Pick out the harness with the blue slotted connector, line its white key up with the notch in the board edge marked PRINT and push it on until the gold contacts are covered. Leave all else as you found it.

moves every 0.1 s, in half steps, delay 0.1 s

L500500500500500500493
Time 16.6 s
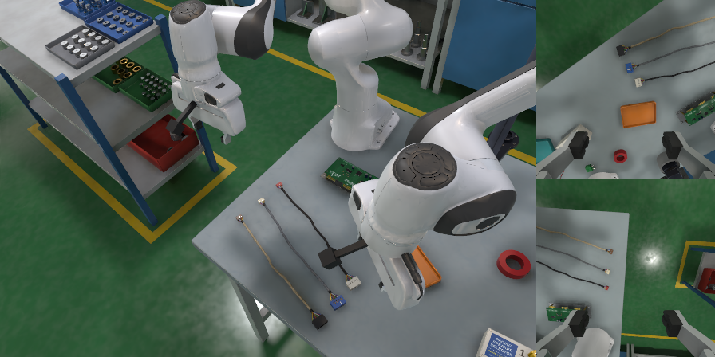C551 R446666414493599487421503562080e505600526 L526671328487599507474490596080e639569335

L498510498499508504500
L493526497495518509486
L489546498494530513500
L484558499493540519493
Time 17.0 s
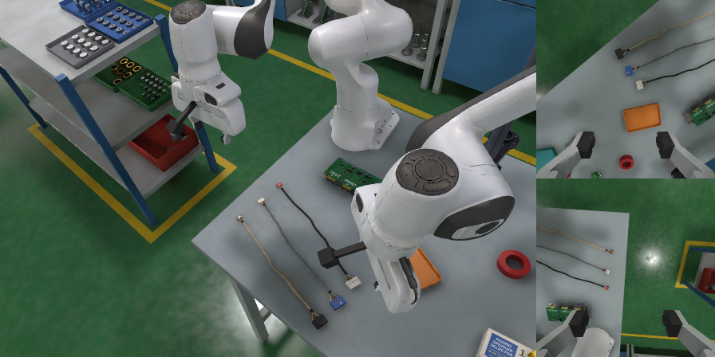C551 R446666414493599487421503562080e505600526 L525676328482598507488491599066e636570335

L485556496495538519500
L489540498496528515500
L492530499498520511500
L494530499497518509500
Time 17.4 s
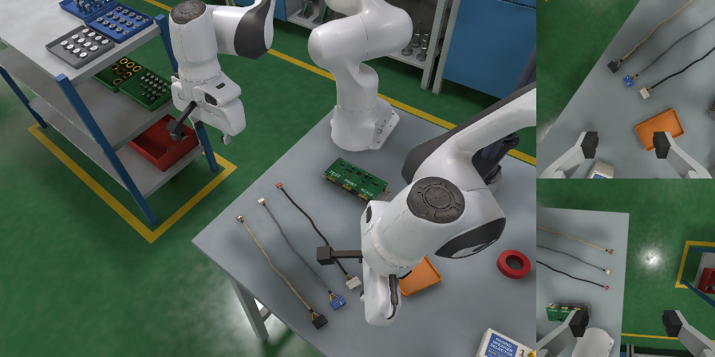C551 R446666414493599487421503562080e505600526 L522685328474596509511494599059e631572334

L494530499499518508493e480512463
L492534499499522508500e480520428
L489540498500528510500e477528411
R500500500 L486542502502530512500e476538407
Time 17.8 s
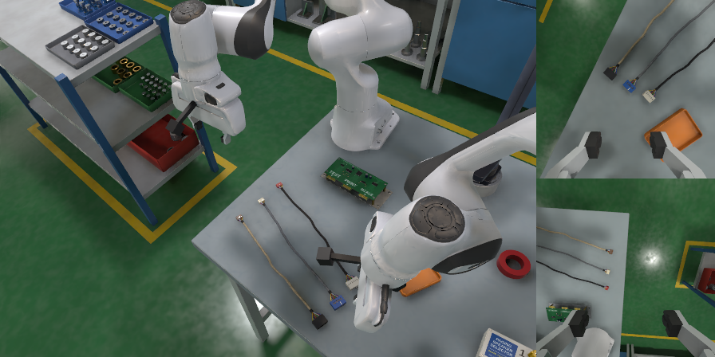C551 R446666414493599487421503562080e505600526 L521693328470595512527497596052e626575326

L484550501504536513500e474552393
L482562503507544515500e472576373
L483570505508548513500e478602358
L483572509508550511500e491630351
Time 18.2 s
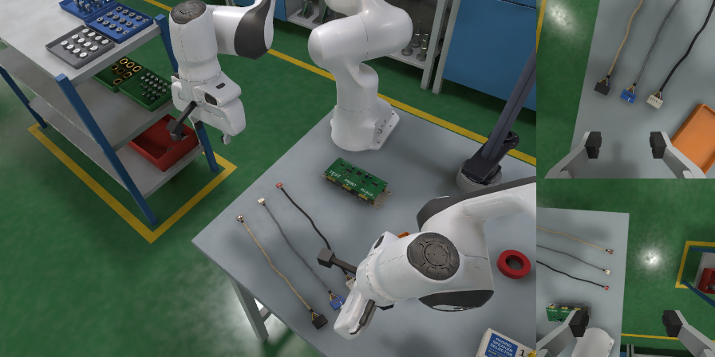C551 R446666414493599487421503562080e505600526 L517705328466591524555499584052e620586304

L485564509508546509500e507646361
L489554508507538507500e522656379
L489542508505530505500e537670396
L493530505502520502500e542660424
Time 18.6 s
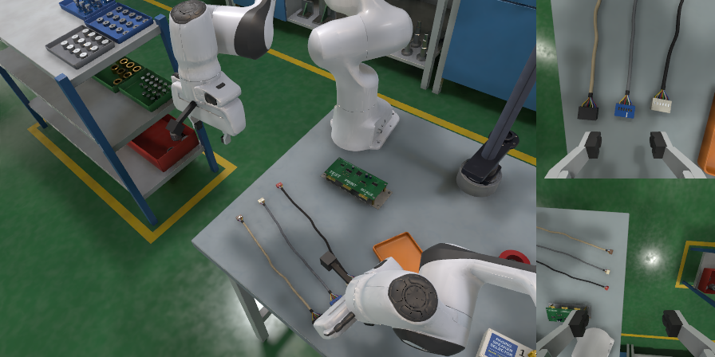C551 R446666414493599487421503562080e505600526 L514718331472588538581500559052e623625270

L495520507502514502500e541648453
L498516514502512500500e546672472
L498512502500504500500e547672490
L495504493e529598501
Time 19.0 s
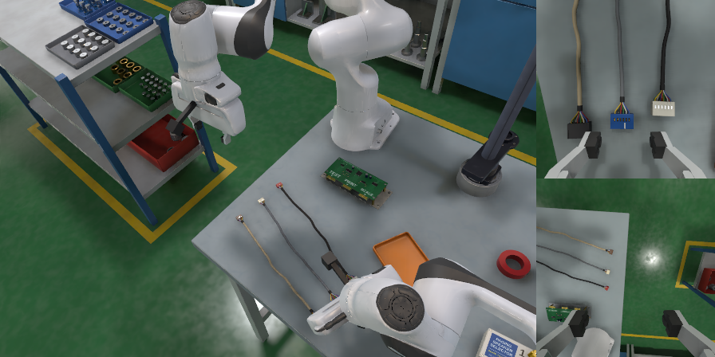C551 R446666414493599487421503562080e505600526 L514722333475588542586500552052e630651263

L497500496e507528503
hold
hold
L497512507500500500494
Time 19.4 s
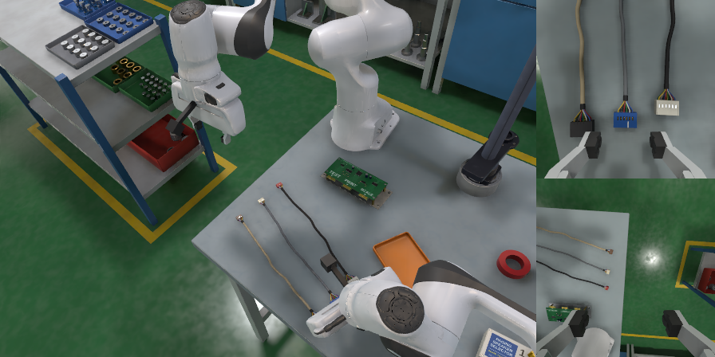C551 R446666414493599487421503562080e505600526 L513722332474588541585500553052e634664263

L494522513500502500490
L493528517e481502509
L492526513e483498507
L493520509e489500506
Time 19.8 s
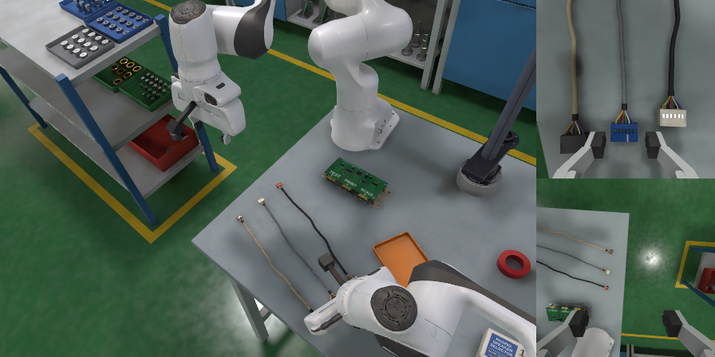C551 R446666414493599487421503562080e505600526 L512727335475588541586500552042e631665265

L497512507e492502503
L498506502e498502502
hold
L500500500
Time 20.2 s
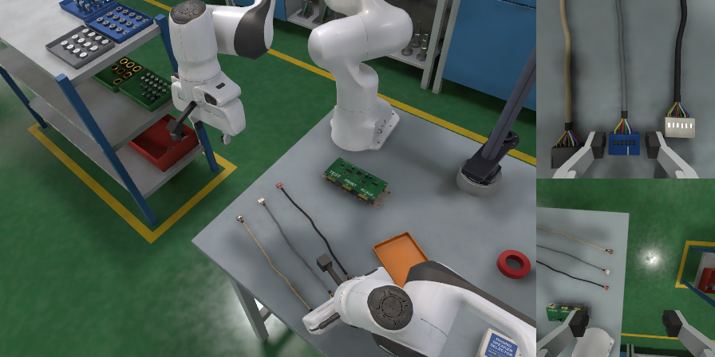C551 R446666414493599487421503562080e505600526 L511729336475588541585500552042e629665266

L500500500502500500460
L500500500502500500460
L500500500500500500460
L500500500498500500468
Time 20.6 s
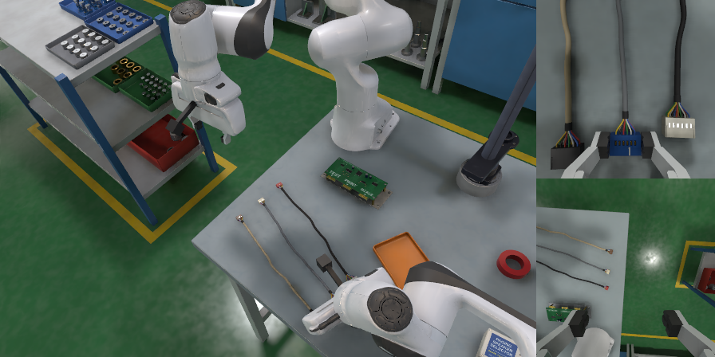C551 R446666414493599487421503562080e505600526 L511729336475587542586500552031e629665266

hold
hold
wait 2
L492480513e482468501
L483460531502500500500e463434506
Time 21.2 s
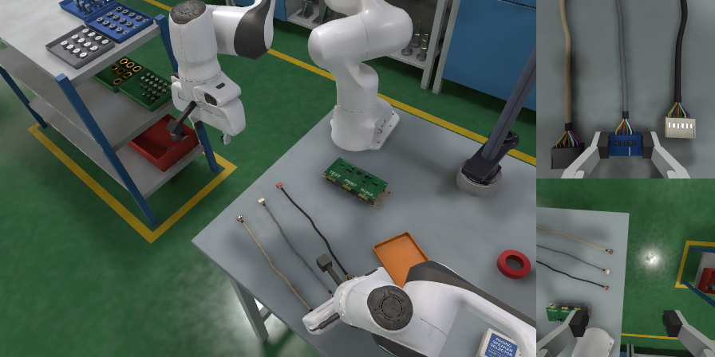C551 R446666414493599487421503562080e505600526 L511729336475588541586500552031e629665266

L470450564500496500500e435408523
L464452587500490500500e420404542
L465460607500484500500e422426554
L474472608500474502500e434456554
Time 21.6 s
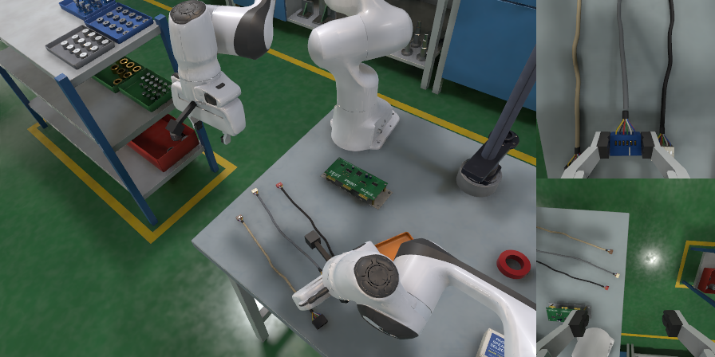C551 R446666414493599487421503562080e505600526 L505720349474588541583499555031e616647271

L486488598500466502500e447470549
L495494578498458502500e459470543
L502500559500452500500e468472538
L507502552500450500500e472474537
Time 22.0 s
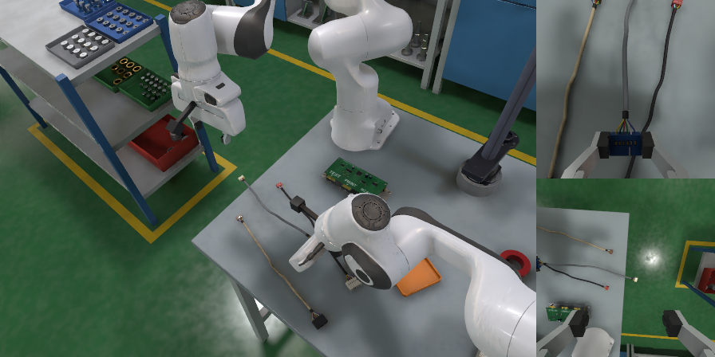C551 R446666414493599487422503562080e505600526 L501716369464588532566500575031e604639282

L508502545500448500500e476476537
L512504545500448500500e476480537
L513504542500448500500e476482539
L515506542500448500500e474484541
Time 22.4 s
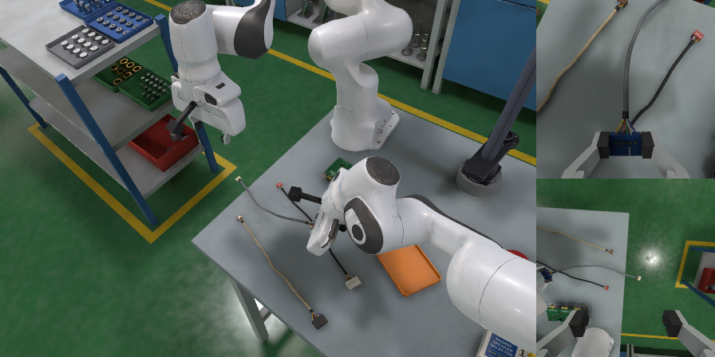C551 R446666414493599487421503562080e505600526 L503716380455588515531500595031e598633290

L519506541500446500500e475488545
L523508541500446498500e475492547
L523508541498448498500e474494549
L525510538498448500500e476496553
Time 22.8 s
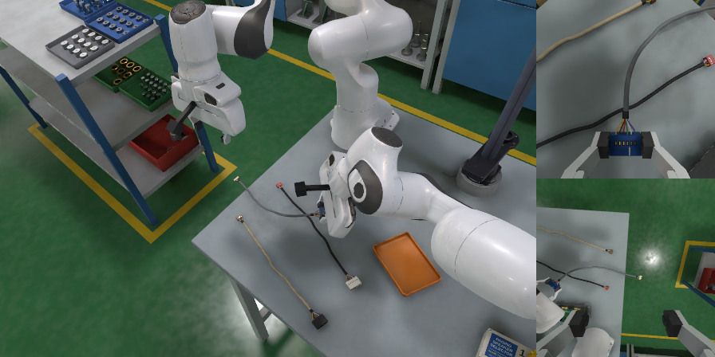C551 R446666414493599487421503562080e505600526 L507718389453588496490499599031e593631299

L529510538500448500500e476500553
L528510536500448500500e478504552
L526510532500452498500e480506552
L525510530500458498500e484508547
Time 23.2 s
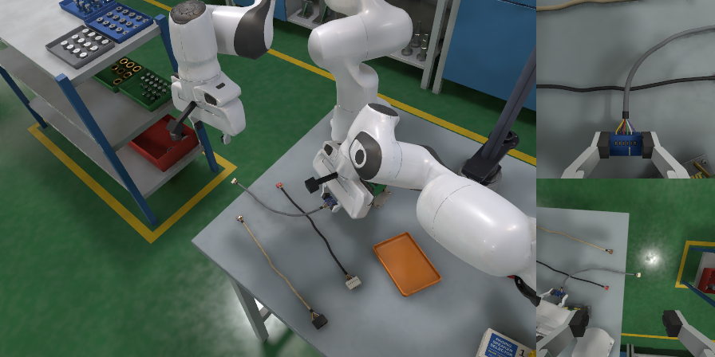C551 R446666414493599487421503562080e505600526 L513720397458588478451499587031e588631311

L522506523500464500500e488508537
L519504519500472500500
L517502517500484500500
L515504520500492498500
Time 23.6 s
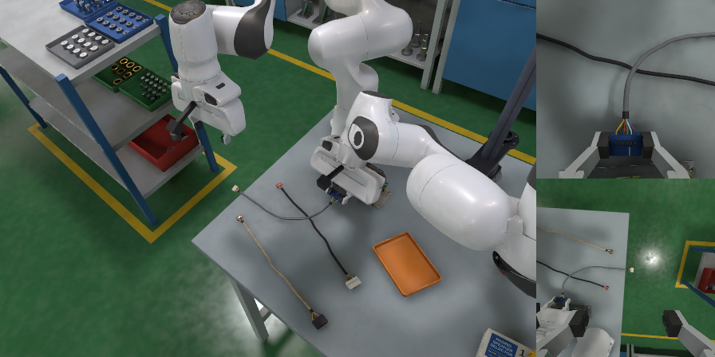C551 R446666414493599487421503562080e505600526 L517722402466588467429499570031e585633319

L510502512
hold
L500500498
hold
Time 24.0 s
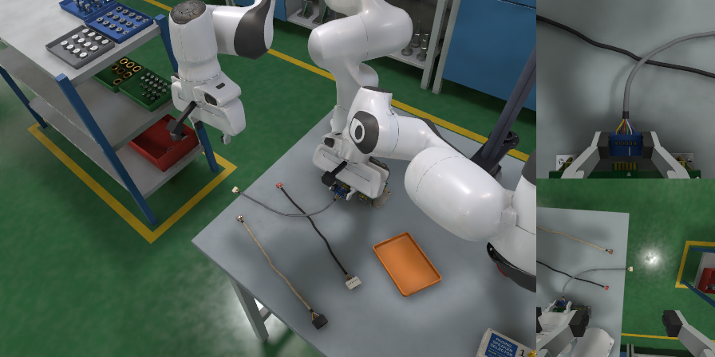C551 R446666414493599487421503562080e505600526 L520722405468588466426500567031e584633322

hold
hold
L503500504498498500500
L507502507
L507502507
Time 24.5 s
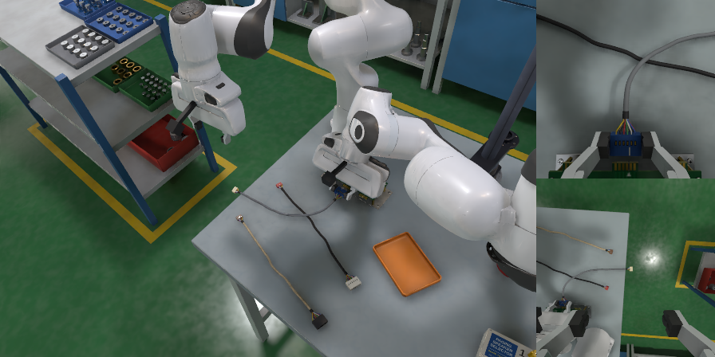C551 R446666414493599487421503562080e505600526 L520722405469588465426500567031e584633322

L505500505
hold
hold
hold
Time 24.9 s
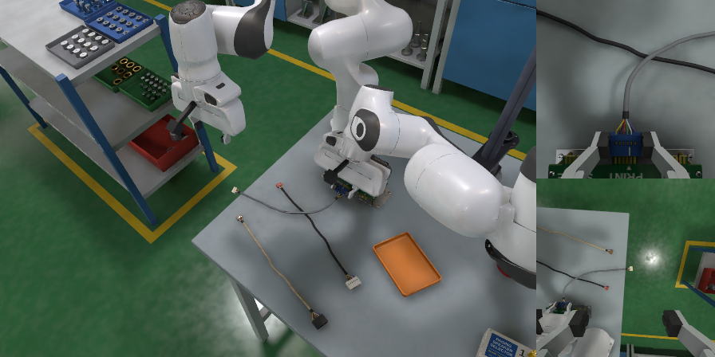C551 R446666414493599487421503562080e505600526 L521722406468588465426500567031e584633323

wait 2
L502502502500498500500
L505502503
L507500507
L507500507502500498500
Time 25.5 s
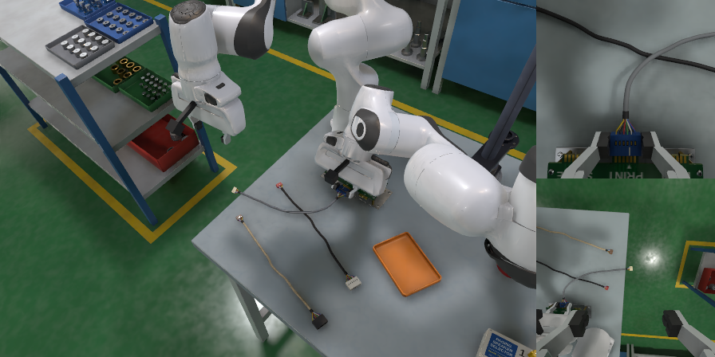C551 R446666414493599487421503562080e505600526 L522723407469588465425500566031e584633323

L510502511
L513502514
L515502516e499508504
L515502518
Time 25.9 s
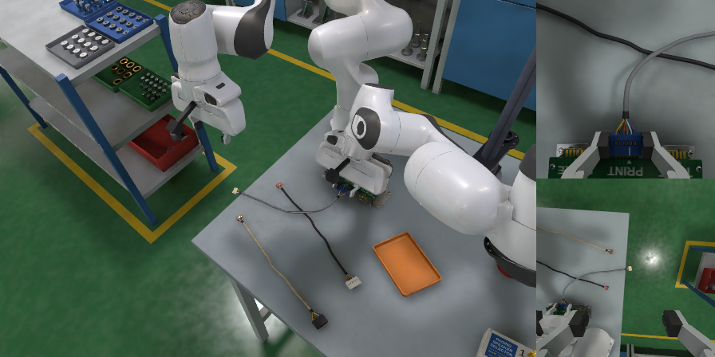C551 R446666414493599487421503562080e505600526 L522722407469588465425500566031e584633324

hold
hold
L505502507
L502500502500500500500
L500500500500500500500
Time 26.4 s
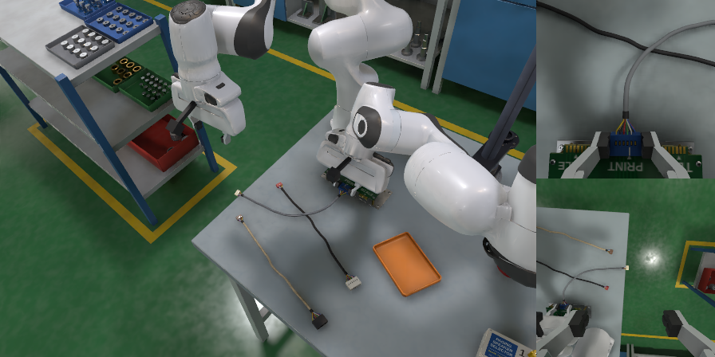C551 R446666414493599487421503562080e505600526 L523722408469588465425500566031e584633324

L500500498
hold
hold
L498500498500500500511
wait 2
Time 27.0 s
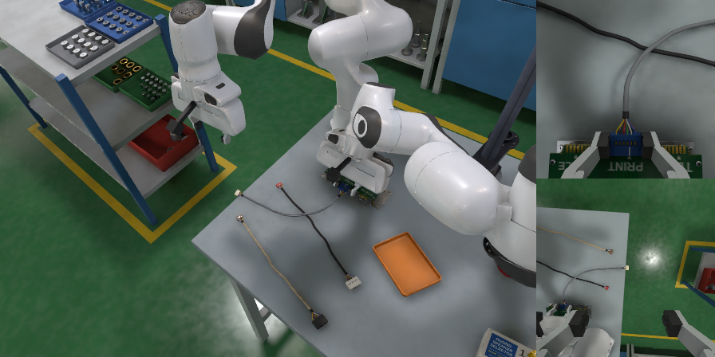C551 R446666414493599487421503562080e505600526 L523722408469589465425500566031e584633324

hold
hold
hold
L502494500
L502480500
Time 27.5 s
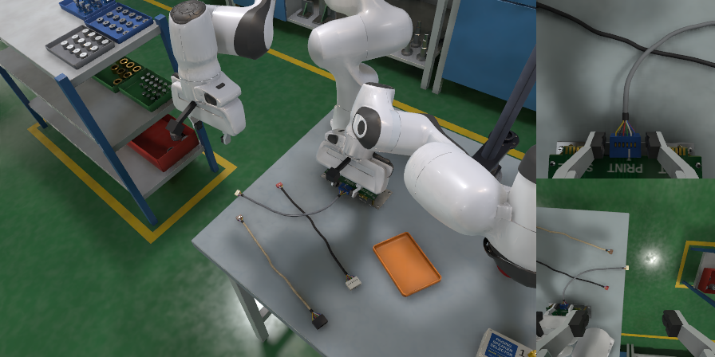C551 R446666414493599487421503562080e505600526 L523722408469588465425500566042e584633324

L498456498
L495434497e508472488
L493422495500500500518e510468486
L490418489e512464486
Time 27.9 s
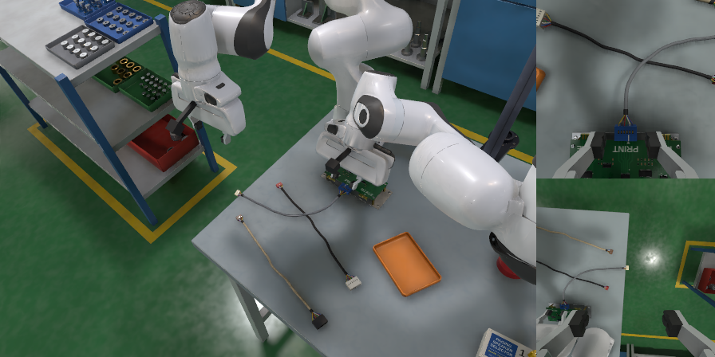C551 R446666414493599487421503562080e505600526 L522711407469588465425500566042e585629322

L488422488500500500538e512466488
L488436488e511472490
L492460491
hold
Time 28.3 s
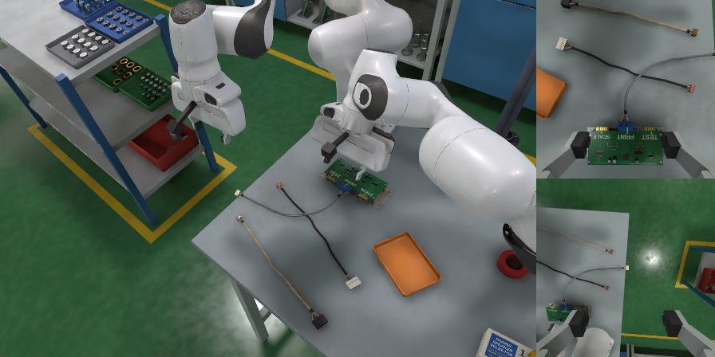C551 R446666414493599487421503562080e505600526 L520695405469588465425500567080e588621319

L500498498
hold
hold
hold
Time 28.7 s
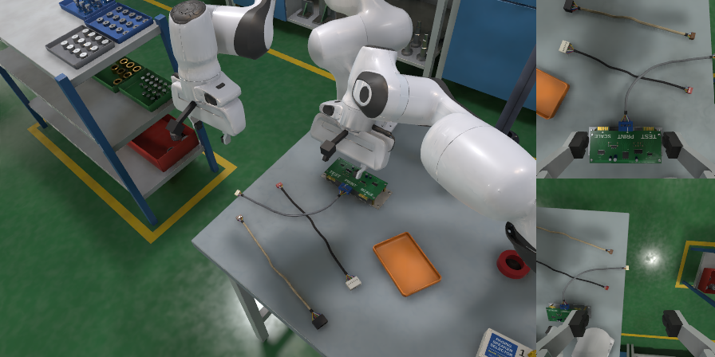C551 R446666414493599487421503562080e505600526 L520695405469588465425500567080e588620319

hold
hold
hold
hold
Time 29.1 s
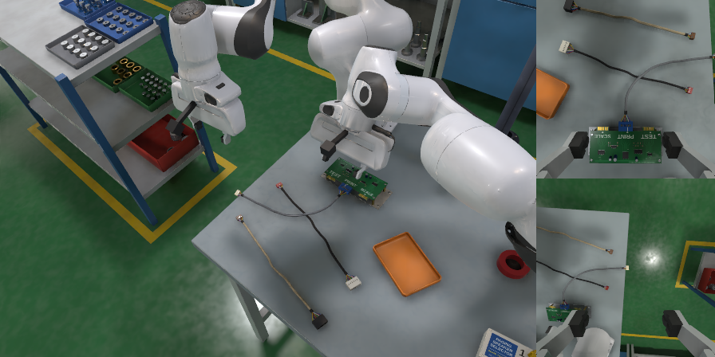C551 R446666414493599487421503562080e505600526 L520695405469588465425500566080e588620319

hold
